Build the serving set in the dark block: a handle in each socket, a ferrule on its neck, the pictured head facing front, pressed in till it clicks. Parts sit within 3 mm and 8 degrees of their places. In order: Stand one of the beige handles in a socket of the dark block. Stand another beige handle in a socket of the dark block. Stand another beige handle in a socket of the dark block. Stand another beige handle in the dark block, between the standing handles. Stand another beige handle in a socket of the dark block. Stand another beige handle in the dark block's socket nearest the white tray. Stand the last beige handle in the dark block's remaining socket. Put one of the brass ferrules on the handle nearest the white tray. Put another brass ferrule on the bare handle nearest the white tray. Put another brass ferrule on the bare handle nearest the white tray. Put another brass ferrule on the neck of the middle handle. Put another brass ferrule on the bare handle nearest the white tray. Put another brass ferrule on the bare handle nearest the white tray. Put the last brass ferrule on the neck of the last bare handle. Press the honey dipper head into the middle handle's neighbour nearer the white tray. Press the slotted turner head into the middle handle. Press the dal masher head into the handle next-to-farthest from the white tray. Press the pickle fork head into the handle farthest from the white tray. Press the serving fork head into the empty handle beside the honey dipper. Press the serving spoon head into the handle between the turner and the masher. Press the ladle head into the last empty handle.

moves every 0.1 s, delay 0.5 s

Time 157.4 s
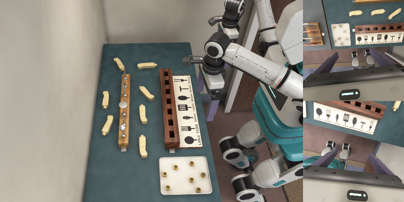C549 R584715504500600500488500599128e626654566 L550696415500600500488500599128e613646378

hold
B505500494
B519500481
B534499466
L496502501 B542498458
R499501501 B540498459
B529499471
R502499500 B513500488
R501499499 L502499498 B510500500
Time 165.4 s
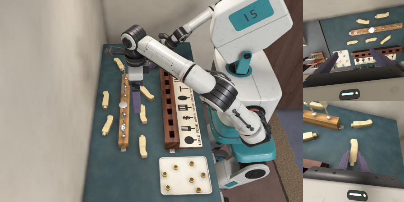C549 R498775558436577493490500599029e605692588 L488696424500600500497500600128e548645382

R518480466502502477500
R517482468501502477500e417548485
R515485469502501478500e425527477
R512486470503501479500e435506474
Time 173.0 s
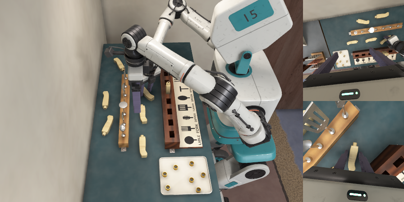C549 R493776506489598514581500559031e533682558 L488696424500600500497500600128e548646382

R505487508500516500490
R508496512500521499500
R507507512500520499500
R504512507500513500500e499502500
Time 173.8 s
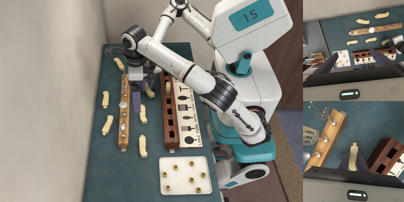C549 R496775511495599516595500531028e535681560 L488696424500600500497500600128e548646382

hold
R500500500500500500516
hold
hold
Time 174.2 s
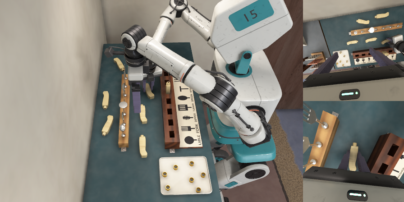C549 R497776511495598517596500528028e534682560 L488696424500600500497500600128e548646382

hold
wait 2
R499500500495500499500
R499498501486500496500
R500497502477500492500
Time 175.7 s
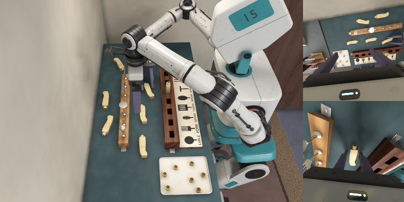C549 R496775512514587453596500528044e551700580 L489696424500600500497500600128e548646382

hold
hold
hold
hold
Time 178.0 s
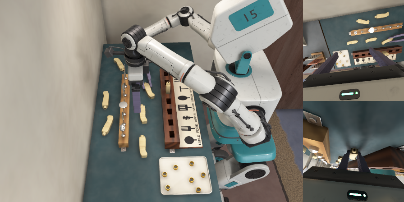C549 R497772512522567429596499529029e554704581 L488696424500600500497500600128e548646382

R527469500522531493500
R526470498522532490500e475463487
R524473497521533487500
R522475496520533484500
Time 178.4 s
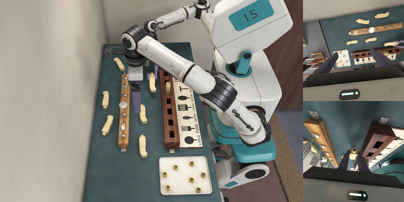C549 R507753514493586450599500486029e574702589 L489696424500600500497500600128e548646382

R520479497518533482500
R517484498516533481500
R514492500513533479500e475475471
R510501501511532478500e479486477
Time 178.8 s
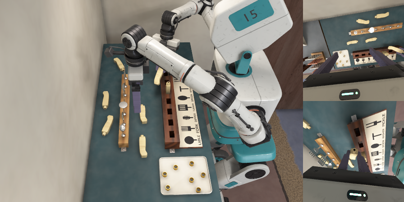C549 R517742513488597481585500447029e566688584 L489696424500600500497500600128e548646382

R503512500508530479500
R497519499505525482500
R496520498502517488500
R497516498501510494500
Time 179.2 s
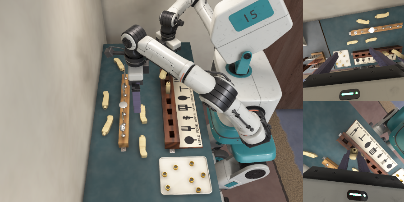C549 R525733512518598508543499410029e552673571 L489696424500600500497500600128e548646382

R498509499500505498500
hold
R500500501500500500500
hold
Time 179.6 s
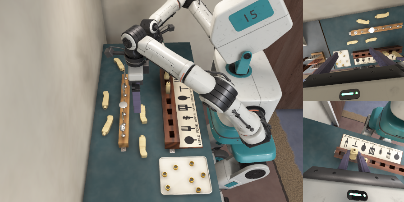C549 R525740512546589503507500400029e544675566 L488696424500600500497500600128e548646382

R500500500
hold
hold
hold
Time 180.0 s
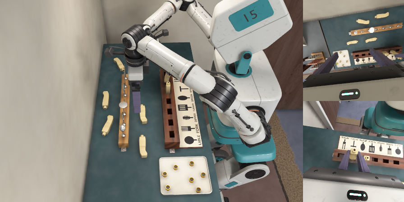C549 R525742512548588501502500400029e543676566 L488696424500600500497500600128e548646382

R502504499501500500500
R503507499502500500500
R503507500
R503505500
R500505500500500496500
R495505500500500492500
R492508500501500488500
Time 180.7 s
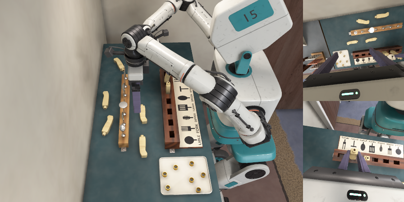C549 R525743512548587502503501400029e543676565 L488696424500600500497500600128e548646382

R492511499501500488500
R494515499500500492500
R497518500500500497500
R499518501500500499500e495505497
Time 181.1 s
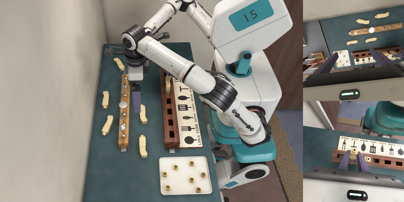C549 R526746511551586503503502400029e540678564 L489696424500600500497500600128e548646382

R500514500
R500508500
hold
hold
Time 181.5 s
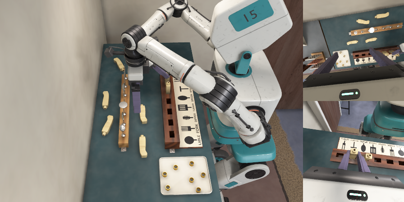C549 R523752511564577503503502400029e533683559 L488696424500600500497500600128e548646382

hold
R500500500500500500515 L500500500500500500460
L500500500500500500460
L500500500500500500460
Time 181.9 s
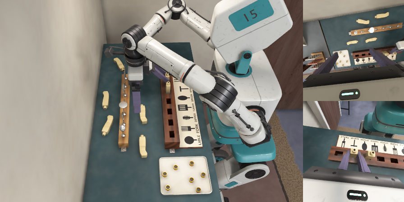C549 R523756511564577503503502400029e532684558 L488696424500600500497500600128e548646382

hold
L500500500500500500460
L500500500500500500460
L500500500500500500460
L500500500500500500460
L500500500500500500470
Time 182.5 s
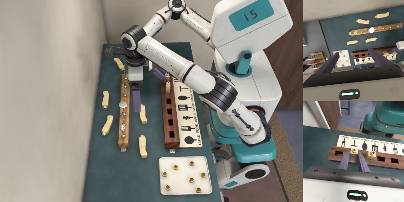C549 R523756511564577503503501400044e532684558 L488696424500600500497500600089e548646382

hold
hold
hold
R500491500 L504504493500496500500
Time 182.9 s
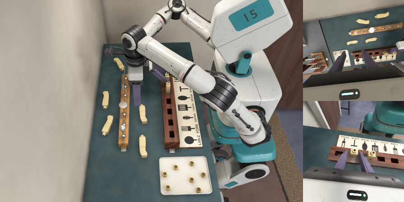C549 R523756511564577503503501400044e532684558 L488696424500600500497500600034e548646382

R500476500 L512513480500489500500e509501472
R495468492500493502500 L520521467500480500500e514505454
R486472480500481504500 L525526459500472500500e518509446
R478486471499471506500 L527528454500466500500e519517442
R475502467497465506500 L528529453500461499500e520523443
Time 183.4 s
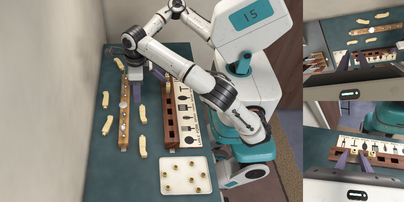C549 R523756512564577503503501400044e533683559 L489696424500600500497500600032e549645380

R476513467496463506500 L528530455500459499500e519530446
R477517469495462506500e489494455 L527529455500459499500e523531451
R478519470494462506500e494492462 L527530455500459499500e526534455
R479518471493462506500e495498471 L528530455500460499500e526541458
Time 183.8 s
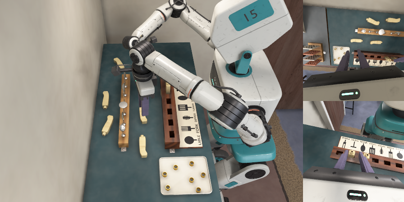C549 R518744506559580514521502402044e528677547 L497706409500600500463500593032e556650358

R478519471492462504500e495505479 L527530457499464499500e527543463
R477520471492462503500e495507483 L524529460499469499500e526544469
R478521470492464502500e495509486 L519524469500477500500e522537478
R479522471493468500500e494512488 L513519479500485500500
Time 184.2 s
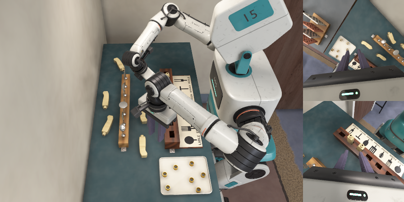C549 R508750493537585537570501429044e521675528 L509719388500600500417499555032e565663335

R482521477494475500500e495512491 L507513489499492499500
R488519485496484500500 L502506496
R494514493498492500500
R498506497 L500499500
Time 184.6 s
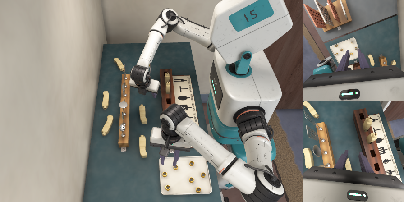C549 R498758480509591540598500479044e519678519 L519731370500600501400500508032e576682321

hold
hold
hold
hold
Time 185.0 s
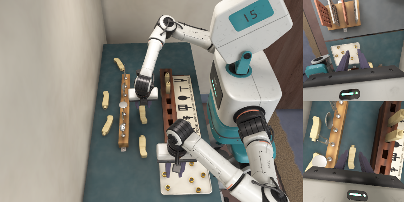C549 R491767471497594535599500511044e517683516 L522736366500600500400500497032e579685320

R500510501499500500500
R500520501
R501521501
R501515500
R500508500
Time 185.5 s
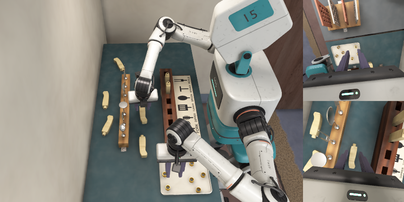C549 R491768471496594534599500512044e517683516 L522736366500600500400500497032e578685320

hold
R500500500
hold
hold
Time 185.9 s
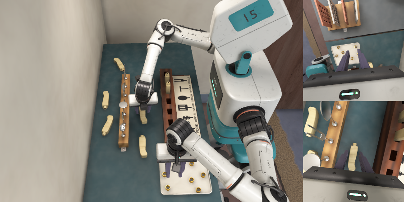C549 R491776471496594534599500512044e516687516 L522736366500600500400500498032e578685320

hold
R500500500500500500478
hold
hold
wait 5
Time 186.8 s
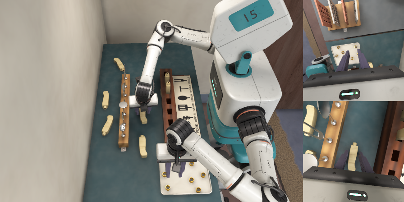C549 R491776471496594534599500512044e516687516 L522736366500600500400500498032e578685320

R502495499500500500490
R506487496
R512487491
R519497487
R518507488
R509512493
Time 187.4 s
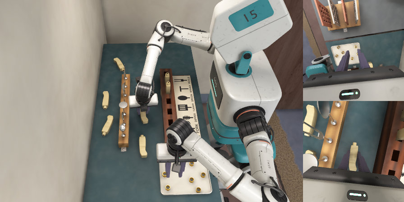C549 R491776471496594534599500512028e516687516 L522736366500600500400500498032e578685320

R502510498
hold
hold
R500500500
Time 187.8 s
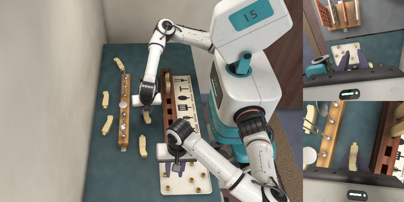C549 R498773466496594534599500512028e516686513 L522736366500600500400500498032e578685320

hold
R500500500500500500516
hold
hold
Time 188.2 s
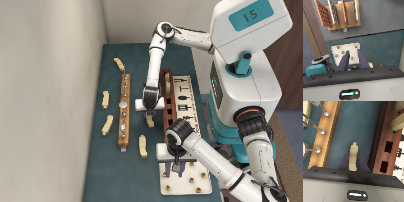C549 R498776466496594534599500512028e516687512 L522736366500600500400500498032e578685320

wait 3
R500500501495500499500
R500499501484500497500
R500498501473500496500
R500497502466500495500e513514580
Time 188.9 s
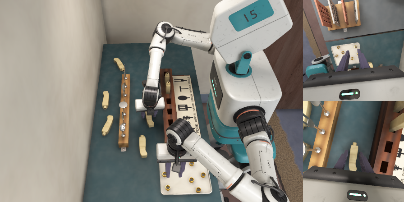C549 R498776466496594534599500512044e516687512 L522736366500600500400500498032e578685320

R500498502462500494500
R500498502461500494500
R500499503463500494500
R499500502466501495500
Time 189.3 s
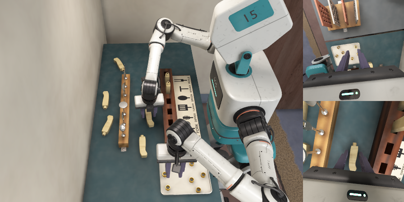C549 R498775466499600506599500512044e517688528 L522736366500600500400500498032e578685320

R499501502472501496500
R499501502480500497500
R499501501488500498500
hold
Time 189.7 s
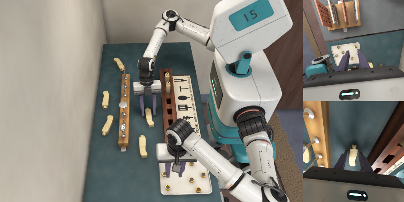C549 R498774467506590457599500513044e530703561 L522736366500600500400500498032e579685320

R500500500
hold
hold
hold
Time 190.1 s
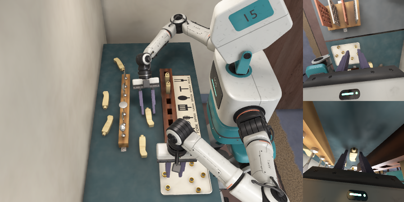C549 R498775468508571430599500512044e540714571 L522736366500600500400500498032e578685320

R501500499500497501500
R501500499500494501500
hold
hold
hold
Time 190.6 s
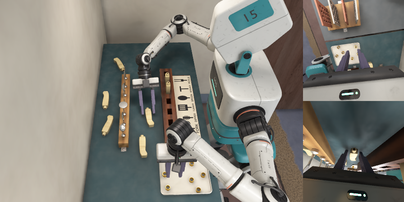C549 R498775468509571430599500512044e540714572 L522736366500600500400500498032e578685320

hold
R500500500500500500478
hold
hold
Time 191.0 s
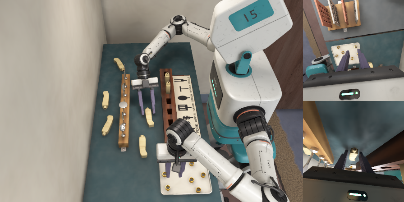C549 R498775467512571430599501517044e539715570 L522736366500600500400500498032e578685320

hold
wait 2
R500498500500501500500e500496500
R502485502504505500490e503482505
R504471504509511501500e505471506
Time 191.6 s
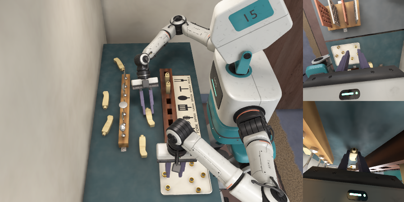C549 R498775467512571430599501517029e539715571 L522736366500600500400500498032e578685320

R506462504516518501500e503463502
R507458504520524500500e498454494
R508459502522527497500e490449481
R509458500523529495500e484444467
R514461499523531492500e483443455
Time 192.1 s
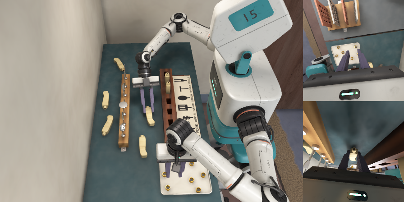C549 R499769468506575434600500509029e540708572 L522736366500600500400500498032e578686320

R521465497522531490500e487447448
R526472495521531487500e490456445
R529478493519531484500e492466445
R528484491517531482500
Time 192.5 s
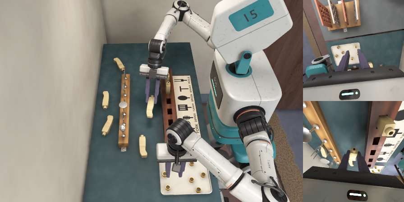C549 R503750469488592463596500470029e536686564 L522736366500600500400500498032e578685320

R526489490516530481500
R523494491513530479500
R521498493510530478500
R517506496508528479500
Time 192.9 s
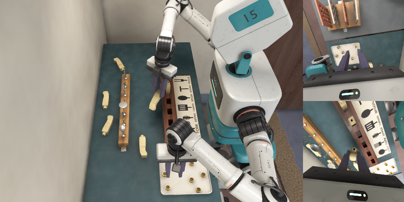C549 R513738467499600498572500430029e531667541 L522736366500600500400500498032e578685320

R512513498505525481500
R506517499502519485500
R501517499501512491500
R499512499501506496500
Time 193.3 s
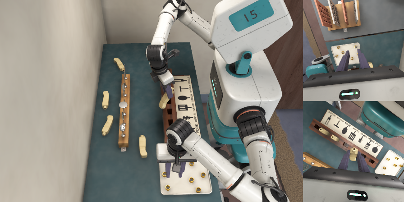C549 R524734463537592510528500404029e527666526 L522736366500600500400500498032e578685320

hold
hold
hold
hold
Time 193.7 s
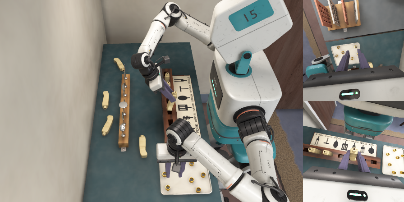C549 R527741462556583502503500400029e522674527 L522736366500600500400500498032e578685320

hold
hold
R501504501502500500500
R502508501503500500500
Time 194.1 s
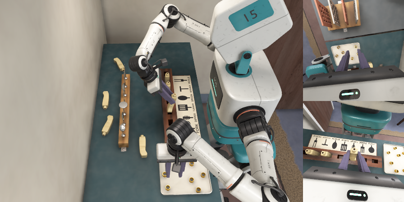C549 R526742462556583502502500400029e522675527 L522736366500600500400500498032e578685320

R503507500503500500500
R503505500
R499504500500500496500
R494505500500500492500
R492508499501500489500
R492511499501500488500
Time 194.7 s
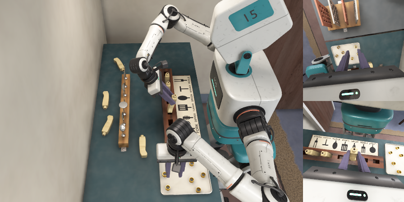C549 R527744462556583504502504400029e521675526 L522736366500600500400500498032e578685320

R494515500500500492500
R497518500500500496500
R499517500
R500515500e499503497
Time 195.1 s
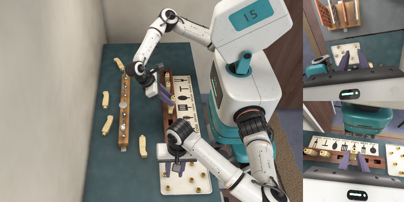C549 R525747462566575505503504400029e518681523 L522736366500600500400500498032e578685320

R500509500e500500498
hold
hold
R500500500500500500515
